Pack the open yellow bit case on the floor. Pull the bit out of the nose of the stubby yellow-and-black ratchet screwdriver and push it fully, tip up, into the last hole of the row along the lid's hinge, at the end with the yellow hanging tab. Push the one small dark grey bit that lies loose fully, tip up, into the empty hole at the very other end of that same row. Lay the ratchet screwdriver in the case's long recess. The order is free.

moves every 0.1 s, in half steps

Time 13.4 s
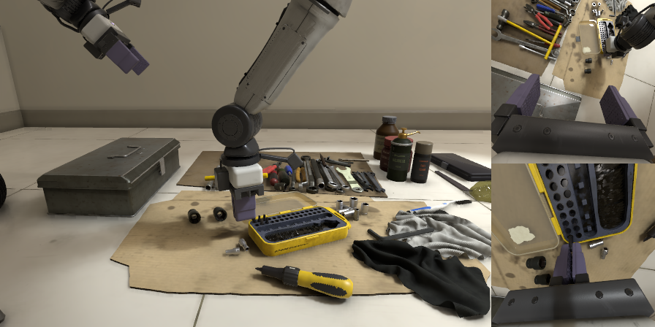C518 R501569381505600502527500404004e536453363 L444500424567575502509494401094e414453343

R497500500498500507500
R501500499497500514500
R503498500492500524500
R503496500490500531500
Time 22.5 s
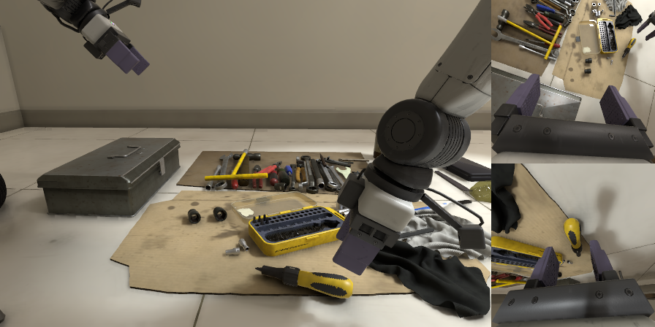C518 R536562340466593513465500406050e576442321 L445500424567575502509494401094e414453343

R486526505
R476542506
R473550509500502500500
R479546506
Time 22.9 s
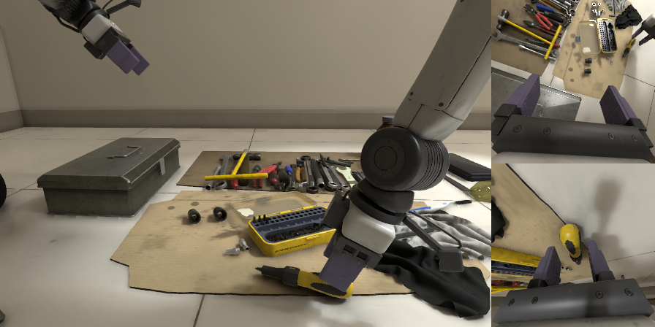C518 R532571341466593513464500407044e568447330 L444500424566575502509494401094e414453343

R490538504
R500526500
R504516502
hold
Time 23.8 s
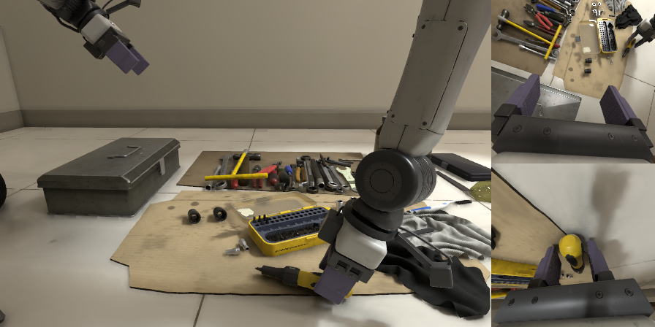C518 R531576341466593513464500407043e557452339 L444500424567575502509494401094e414453343

R500500500500500500461
hold
hold
hold
hold
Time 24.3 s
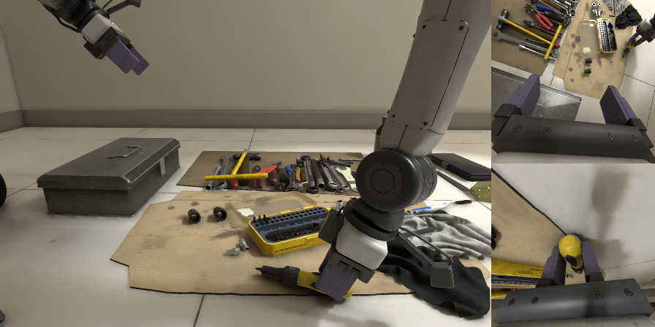C518 R531576341466593513464500407027e557452339 L445500424567575502509494401094e414453343

hold
hold
hold
hold
hold
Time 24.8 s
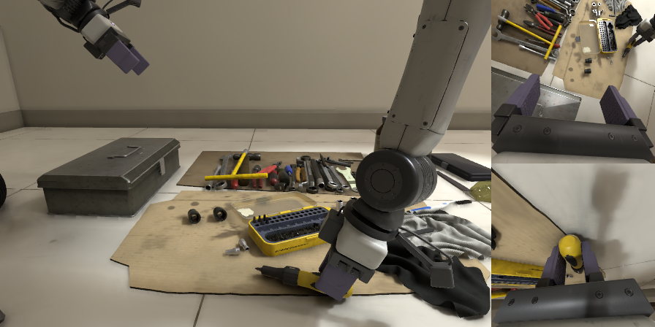C518 R531576341466593513464500407027e557452339 L445500424567575502509494401094e414453343

R497492497 L506502489504506499460
R497482497 L517504474513512496460
R500464497499500501500 L533510450524522494460
R501450501500498503500 L550514430531532493500
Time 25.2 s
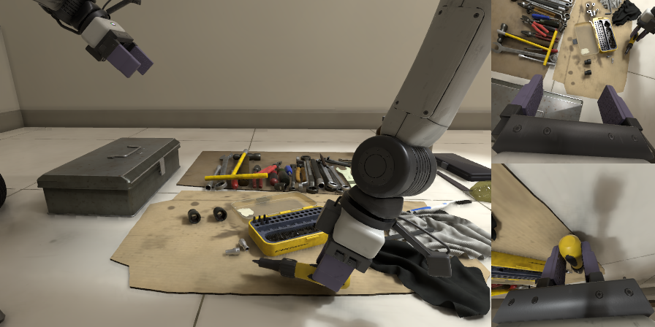C518 R530571342466593512464499407027e564449333 L449502418569573503498506400082e415453337

R498446510501494507500 L559516416539538492460
R484450521502490514500 L562516413543540490460
R467458535502484523500 L557516415546540491460
R456466543502480528500 L556516419546540491461
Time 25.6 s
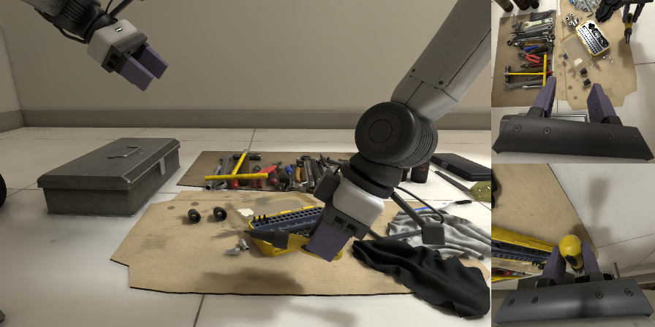C518 R526561346455589510472497404027e576445332 L461505399574567504472536411046e415452322

R458470546500478530500 L556516419547540489500
R461470544500480530500e514500636 L559516419549538491500
R466470540502480531500e498498627 L560518415547536492500
R466470540504480531500 L560520418544534492500
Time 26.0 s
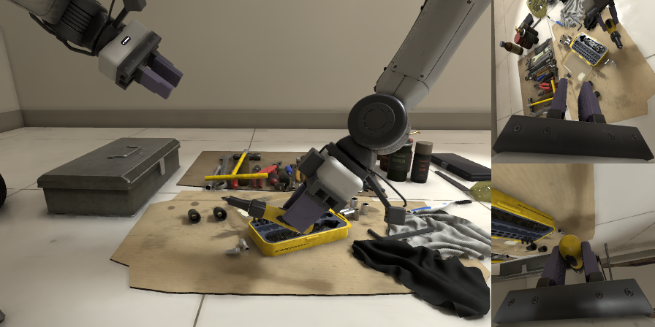C518 R518555354436577504487494401027e580445357 L473508383579561505454564439020e415450309

R464470541504480531500 L559524434534526493500
R461470544504480531500 L554526456526518495500
R461470544506482530500 L543522482514510498500
R466472540507486529500 L528516496
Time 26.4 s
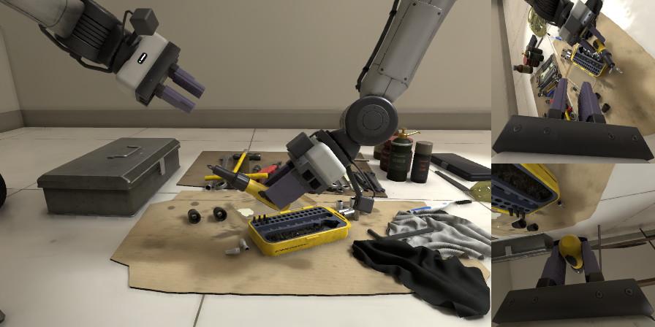C518 R512550362423564498500496400027e575444372 L483513374582558505450574455020e418449305

R475480529506490521500 L515508502
R484486515502494514500 L504504499500500500500
R490494504501496507500
hold
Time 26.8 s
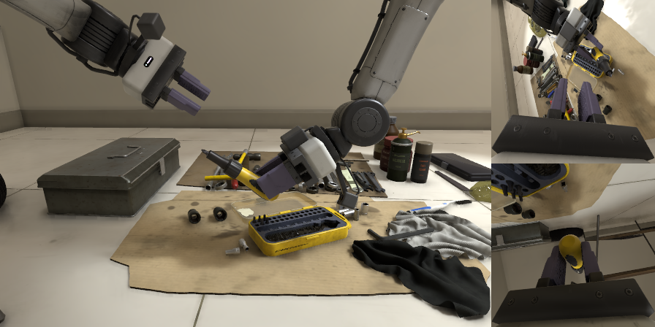C518 R508547366416555495506500400027e572444376 L485514375582557505450574455020e419449306

L499500499
R501498501
hold
hold
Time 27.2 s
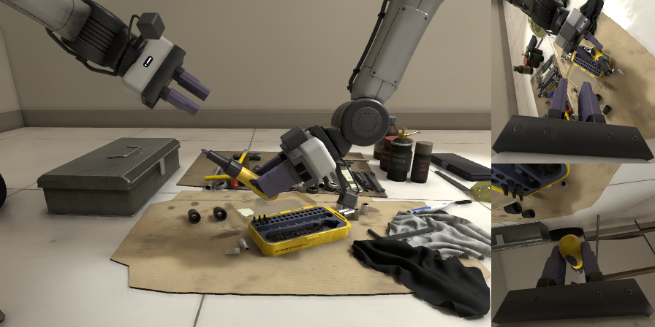C518 R508547366416555495506500400027e572444376 L484514375582557505450574455020e419449305

hold
hold
hold
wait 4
R500500500
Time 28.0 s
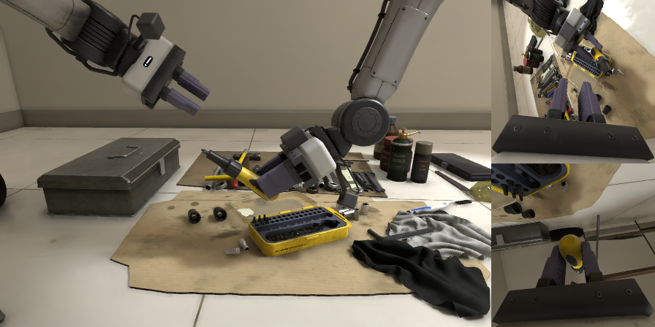C518 R508547366416555495506500400027e572444376 L484514374582557505450574455020e419449305

hold
hold
hold
hold
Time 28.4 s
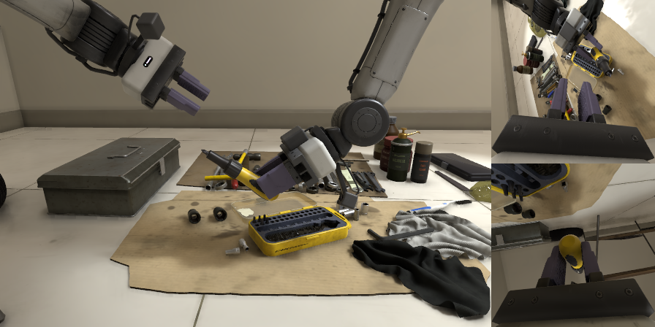C518 R508547366416555495506500400027e572444376 L484514374582557505450574455020e419449305

hold
hold
hold
hold
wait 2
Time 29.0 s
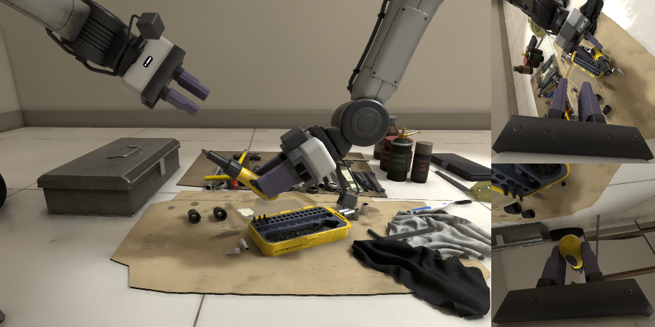C518 R508547366416555495506500400027e572444376 L484514374582557505450574455020e419449305

hold
hold
hold
hold
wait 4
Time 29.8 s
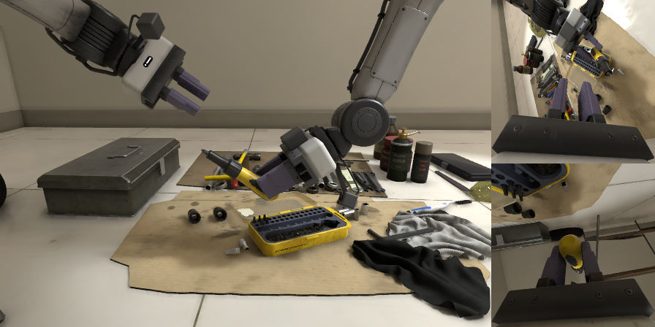C518 R508547366416555495506500400027e572444376 L484514374582557505450574455020e419449305

hold
hold
hold
hold
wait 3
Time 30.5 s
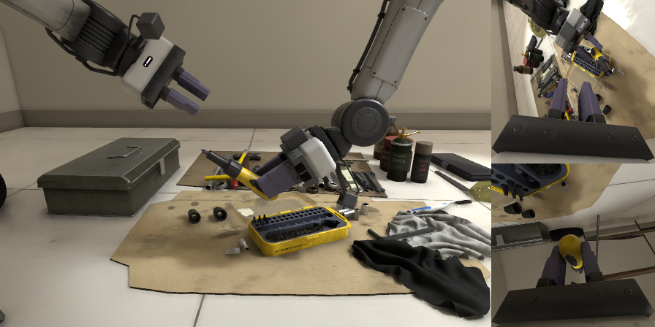C518 R508547366416555495506500400027e572444376 L484514374582557505450574455020e419449305

hold
hold
hold
hold
hold
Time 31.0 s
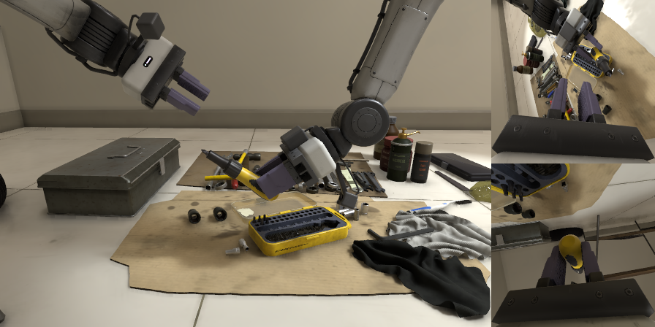C518 R508547366416555495506500400027e572444376 L484514374582557505450574455020e419449305

hold
hold
hold
hold
hold
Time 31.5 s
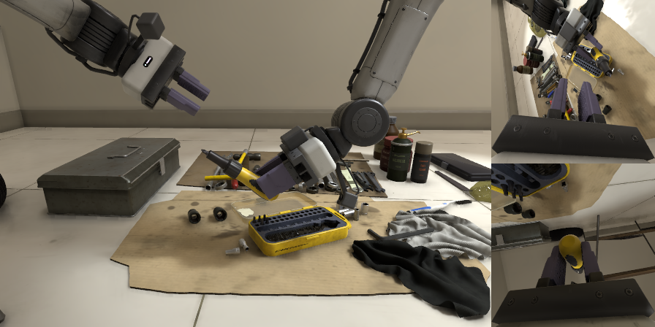C518 R508547366416555495506500400027e572444376 L484514374582557505450574455020e419449305

hold
hold
L497512494
L492526488
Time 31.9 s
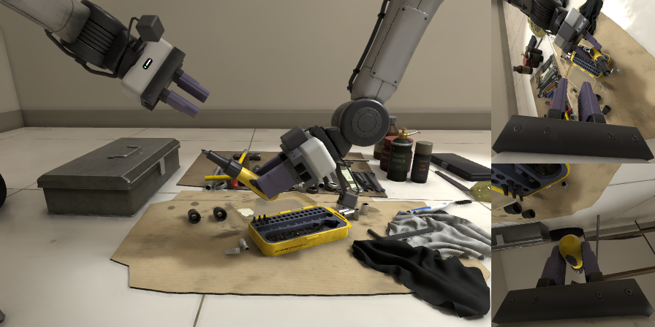C518 R508547366416555495506500400027e572444376 L484516374582557505450574455020e419449306

L487544480
L481554474
L484558474499500499500
L490552477
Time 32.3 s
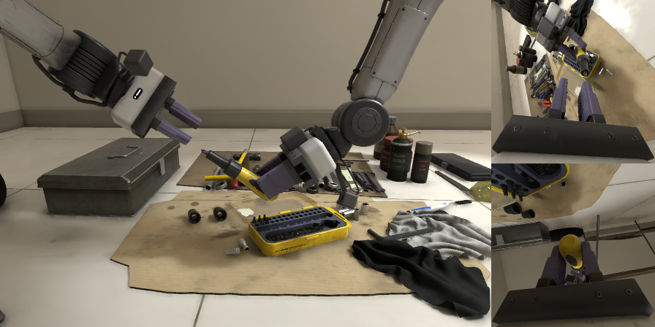C518 R508547366416555495506500400027e572444376 L481526369582557505451575455020e419449307

L499536487
L506522495
L508508500
hold
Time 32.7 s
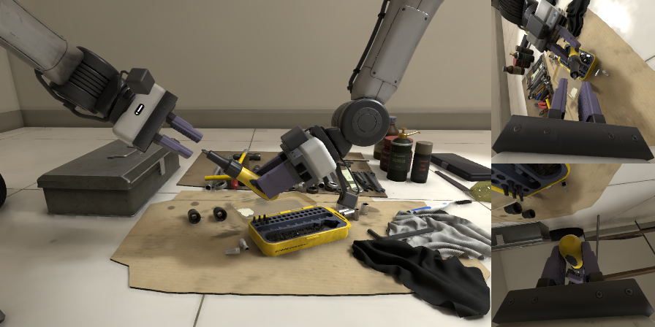C518 R508547366416555495506500400027e572444376 L482530368582557505451575455020e420450309

L500500500
hold
hold
hold
hold
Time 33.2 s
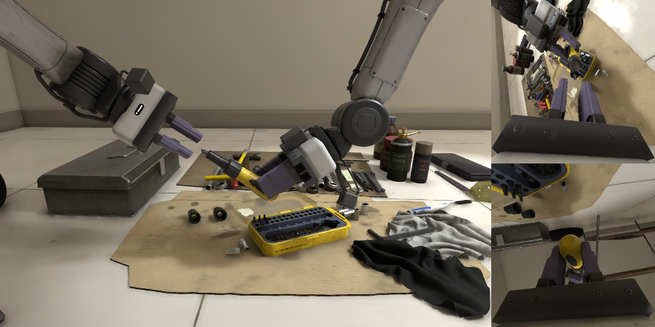C518 R508547366416555495506500400027e572444376 L482531368582557505451574455020e420450309

hold
hold
L507504499503500500496
L514508501
L520512501
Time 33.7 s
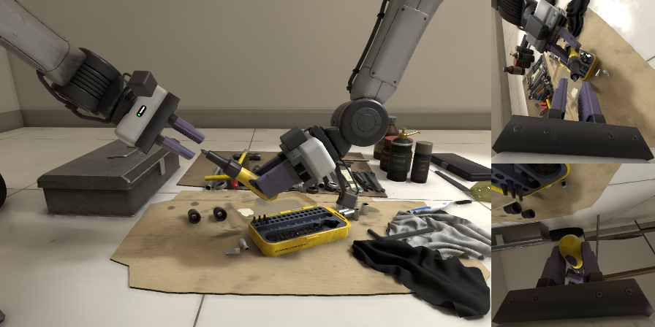C518 R508547366416555495506500400027e572444376 L483531368582557505451575456019e422450309

L517512501
L510506502
hold
L499500501
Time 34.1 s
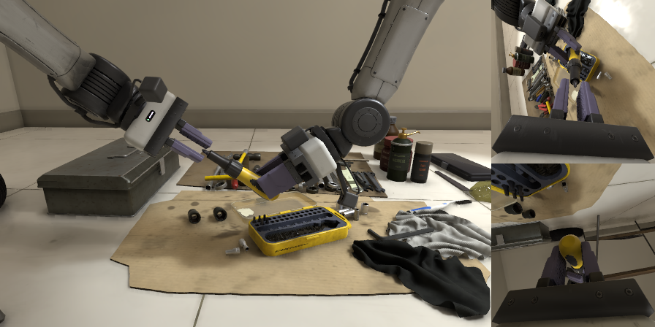C518 R508547366416555495506500400027e572444376 L485533368582557505451575456016e423451310

L500500500500500500484
L500500500
hold
hold
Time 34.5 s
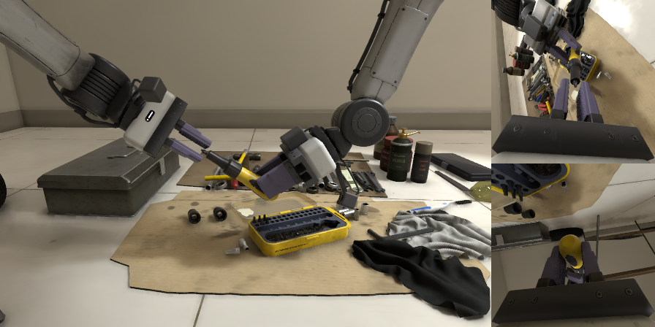C518 R508547366416555495506500400027e572444376 L485533368582557505451575456016e423451311

L500500500
hold
hold
hold
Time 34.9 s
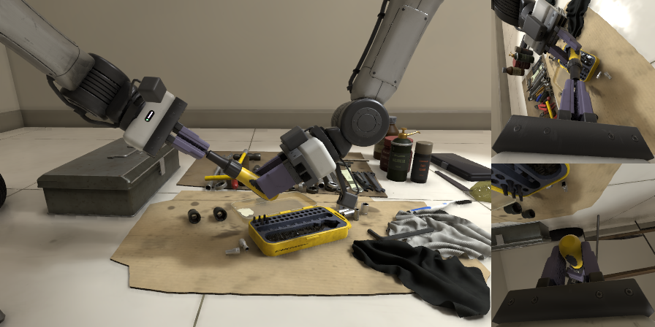C518 R508547366416555495506500400027e572444376 L485533368582557505451575456004e423451311

L497496500
L490494501
L480488499
L475482499
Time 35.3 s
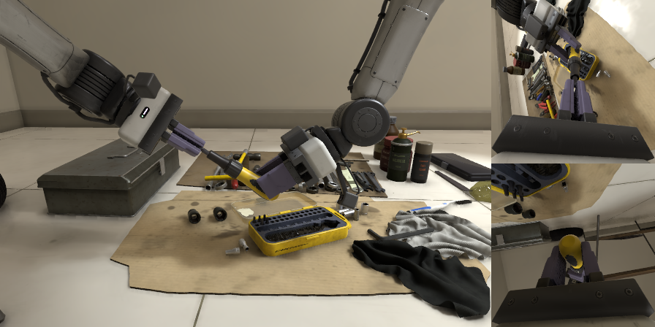C518 R508547366416555495506500400027e572444376 L483531368582557505451575456004e422450309

L466470496
L461462496
L462462497
L469470499
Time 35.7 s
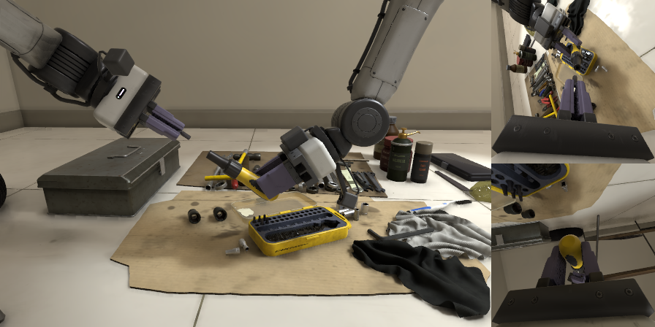C518 R508547366416555495506500400027e572444376 L476525367582557505451575456004e415448304

L483482499
hold
hold
hold
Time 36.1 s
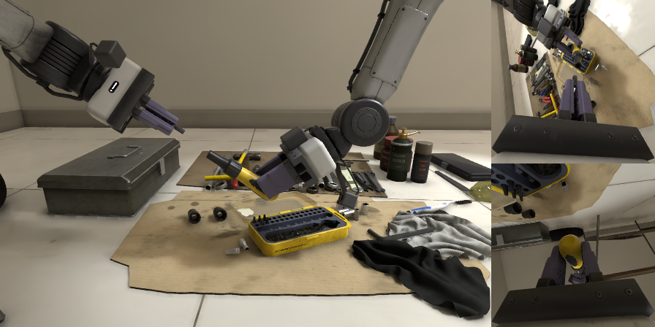C518 R508547366416555495506500400027e572444376 L474522367582557505451575456004e413448303

hold
B500500498
B501500493
B501499487
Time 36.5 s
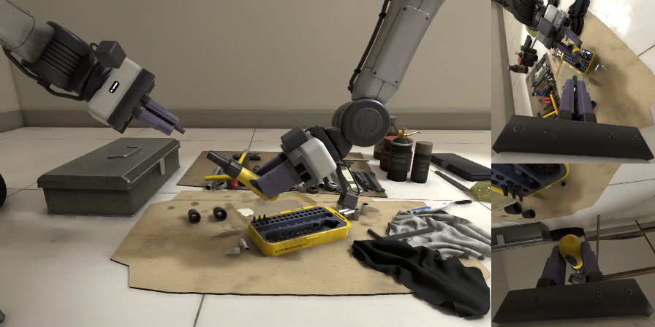C518 R508547366416555496505500400027e573444375 L474522367582557505451575456004e413448303

B502499482
B503500477
B503500472
B504499467
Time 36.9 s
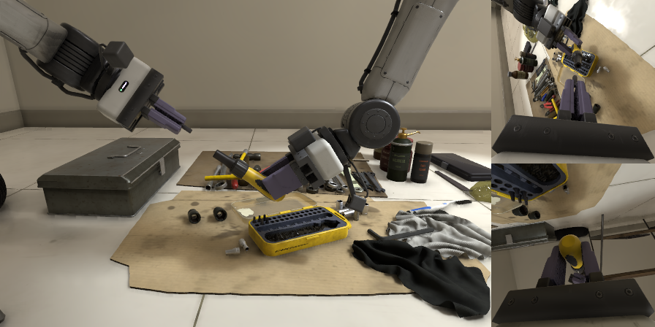C518 R511547365416555502498500400027e575444371 L477522369582557499447575460004e411448309

B505499462
B506499456
B506499452
B508499447
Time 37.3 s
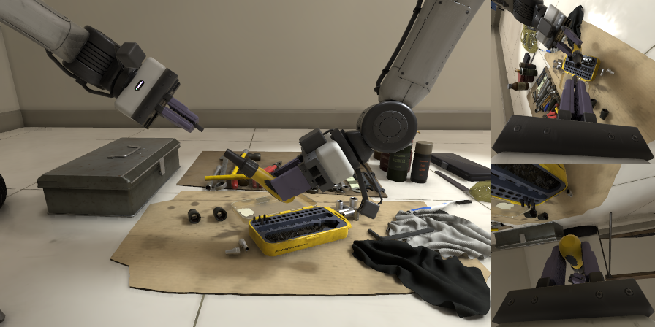C518 R515547364417555512485500401027e580444362 L482522372581557488443575467004e409448320

B509499444
B510500439
B511501435
B512501431
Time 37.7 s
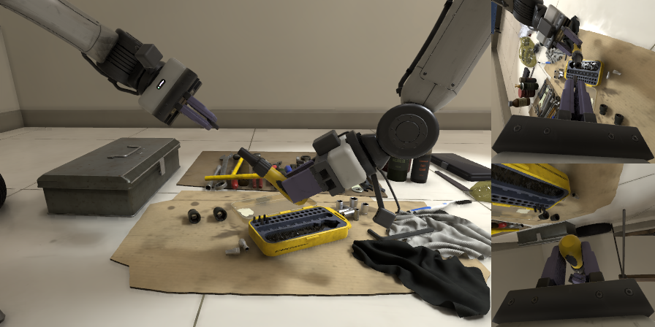C518 R520547363421555527468500405027e583444349 L489522376578557474438575478004e408448337

B513501428
B514502425
B516504422
B517505420
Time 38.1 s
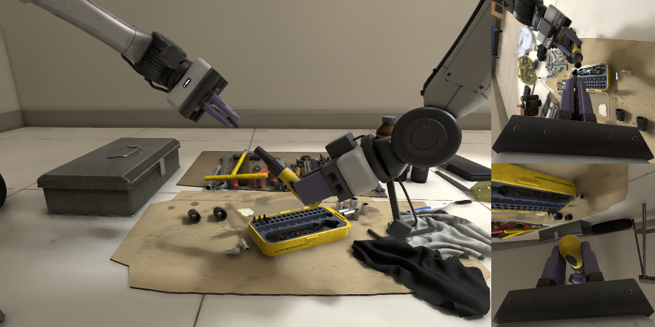C518 R525547360428555543448500415027e584444334 L498522380571557458435575492004e410448359

B517506417
B517507415
B518508413
B518510411
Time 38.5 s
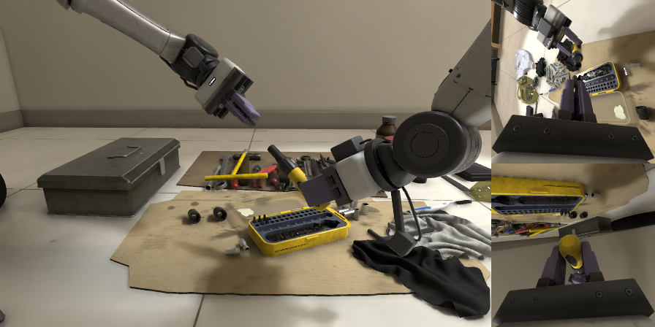C518 R528547358441555559429500430027e579444318 L506522385558557442434575508004e417448385

B518512410
B518513409
B517514408
B516516408
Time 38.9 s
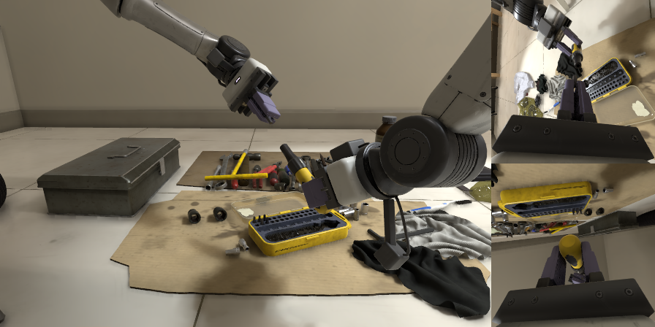C518 R529547357459555573413500451027e568444305 L515522388541557429439575525004e428448411

B515517408
B514517409
B512517409
B511518410
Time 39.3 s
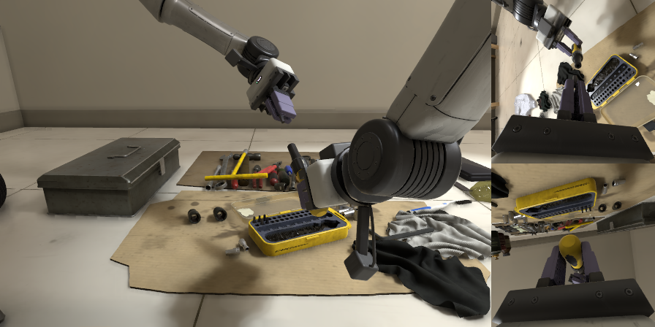C518 R527547356476555580404500472027e551444295 L520522389524557421446575538004e444448433

B509519411
B508519413
B506518415
B505517417
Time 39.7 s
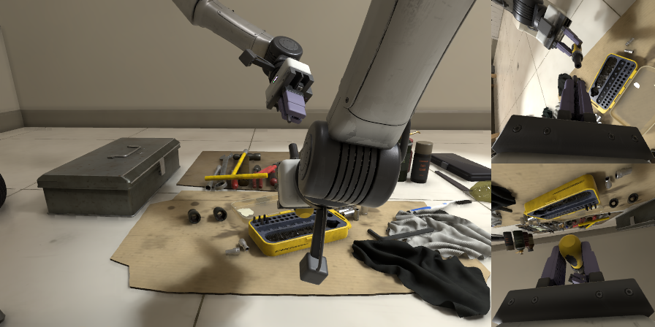C518 R522547355499555584400500499027e531444290 L525522389501557418459575551004e462448451

B504516420
B503515423
B501514425
B500513428
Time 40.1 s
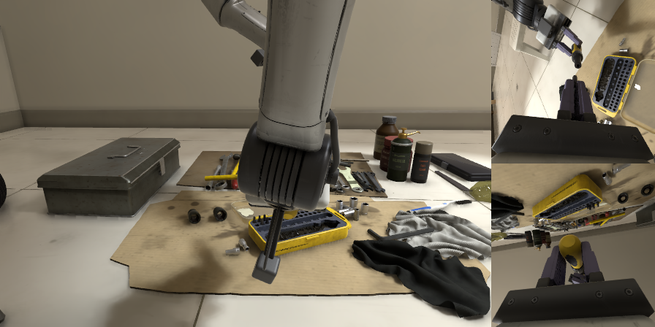C518 R517547354518555582402500521027e511444289 L527522386483557420471575559004e479448461

B500512432
B500511436
B499510440
B499509444
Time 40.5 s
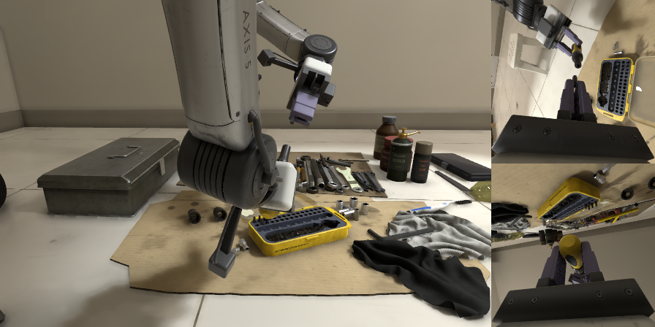C518 R511547354532555577408500539027e493444291 L527522384469557424482575564004e494448467

B499507448
B498506453
B498505458
B499505463
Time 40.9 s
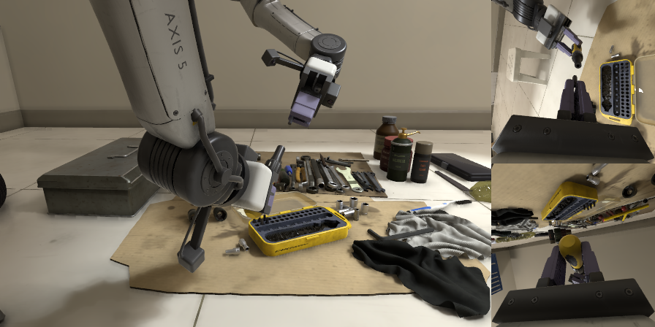C518 R506547354541555573413500549027e480444295 L526522382460557428490575565004e505448468

B499504467
B499503472
B499502478
B499502483
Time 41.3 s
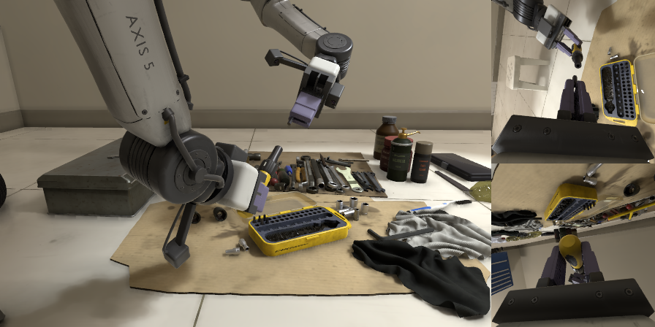C518 R504547355548555569418500557027e472444297 L525522381454557432495575566004e511448468

B499501488
B500501493
hold
hold
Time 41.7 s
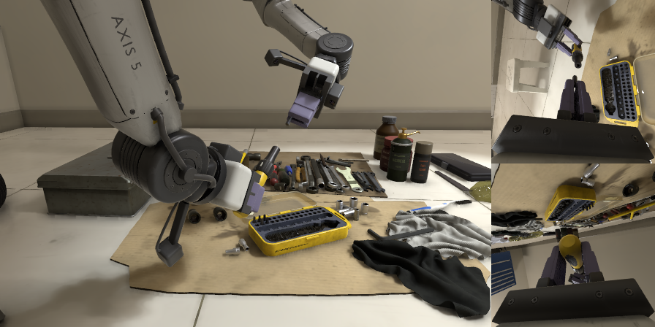C518 R503547355549555568419500558027e470444298 L525522380452557433497575566004e513448468

hold
hold
hold
R497500494496506504500 L503506503499504493500
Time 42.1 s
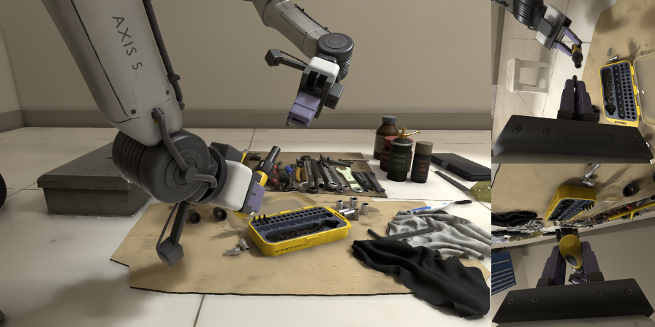C518 R502547355549555568419500558027e470444298 L525522380452557433496575566004e513448468

R500502489493514510500 L510514505496508484500
R495504480485526516500 L515526511494514473500
R491506476479534522500 L515534513494518464500
R485504478479530525500 L512532513494518464500
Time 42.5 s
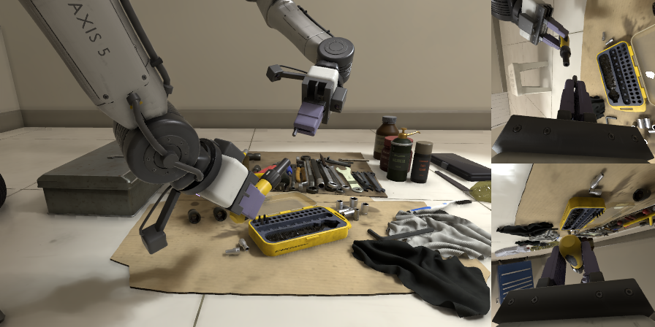C518 R502548350552569551432498573027e460443297 L528528382458564435519576562004e515448468

R488502487484522521500 L507526510496516472500
R493502490485518516500 L508522509497512476500
R498502491487516515500 L512520508498512477500
R498502491488516516500 L511522509498514477500
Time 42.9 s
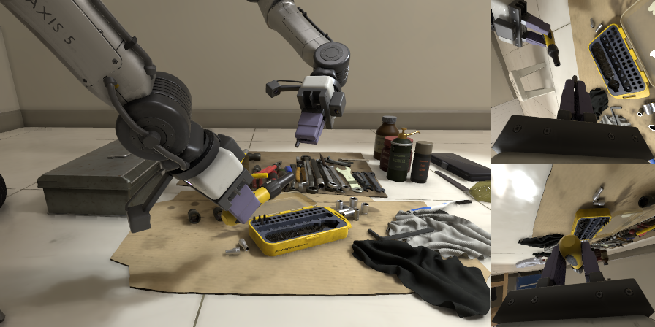C518 R500548348548580538441497581027e444443304 L530533384463569437538573557004e517448468

R495502488485518519500 L509524510497516476500
R489504485485520522500e438506598 L509524510498516474500
R489504485483520523500e458504590 L511526512498516474500
R494504484480522529500e475506597 L515532513497520467500
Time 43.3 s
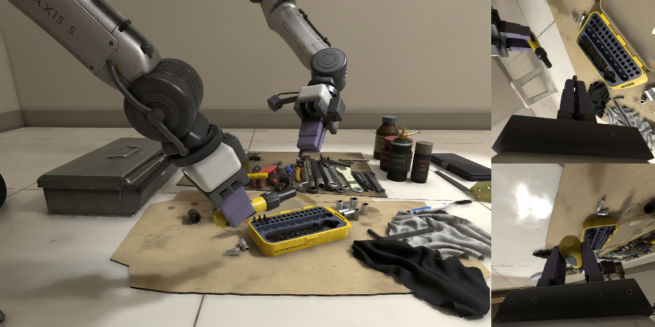C518 R498549346539588525451497587027e431444322 L531537386468573440554566551004e519449468

R494504481477526534500 L521540514497528459500
R492502486480524532500 L523544517499532452500
R493500493486516524500 L520544519500534453500
R497500494491508514500 L518546519502534455500
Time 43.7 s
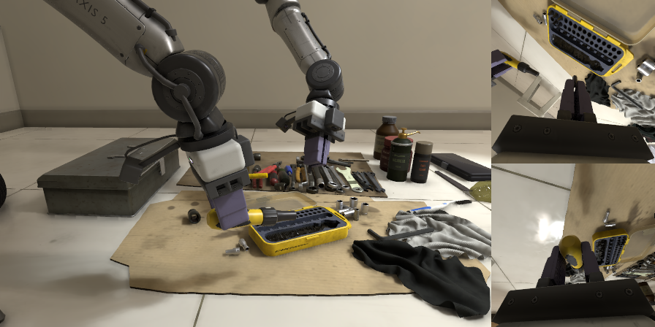C518 R496549344522597509465499594027e430445338 L535546390480581444582545536004e522449467

L519546515503536453500
L521546514505536455500
L521544516507536458500
L518542516507530463500
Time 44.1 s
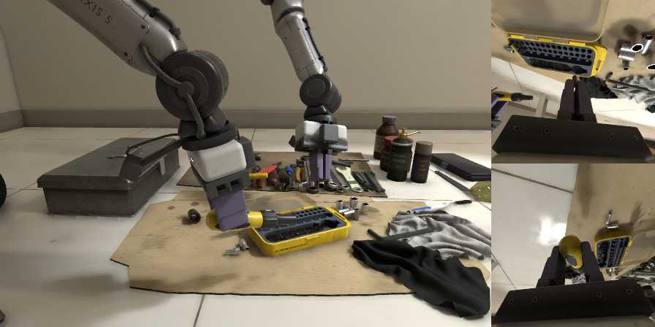C518 R496550343519598507466500594027e431445340 L540556393494587451599512510004e526451463

L514540515505524471500
L507536507504514483500
L503530503502506493500
L501522499
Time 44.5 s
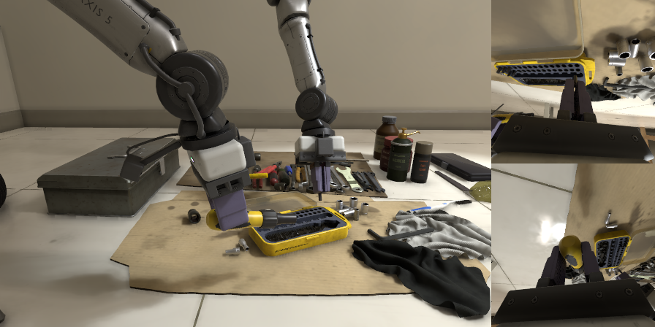C518 R496550343519598507466500594027e431445340 L541563395500588453600501501004e530452457

L503516500
hold
hold
hold
